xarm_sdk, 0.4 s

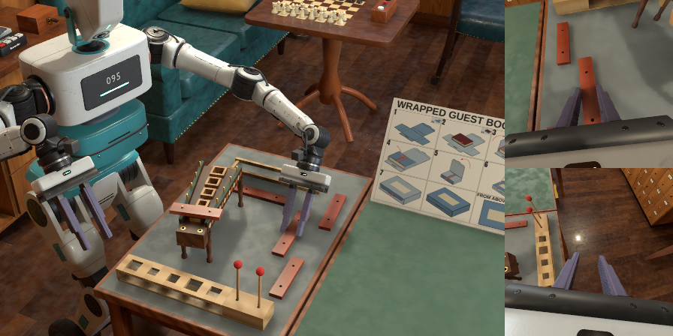R 533 -391 252, 61 -6 -79, -9 -100 0, 42. L 668 123 19, 16 -60 -78, -97 -26 0, 33. Base. Camera 1513 -1022 1196, -54 63 -57, 76 64 -1
right.set_servo_cartesian([533.3, -391.2, 252.1, 179.8, -37.8, -5.1])
right.set_gripper_position(276)
left.set_servo_cartesian([668.2, 123.2, 18.8, 179.8, -38.3, -74.9])
left.set_gripper_position(218)
base.move(0.0, 0.0, 0.0)

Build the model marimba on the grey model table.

right.set_servo_cartesian([533.1, -391.3, 252.4, 179.8, -37.8, -5.1])
left.set_servo_cartesian([665.2, 122.1, 89.3, 179.9, -38.2, -73.3])
left.set_gripper_position(163)
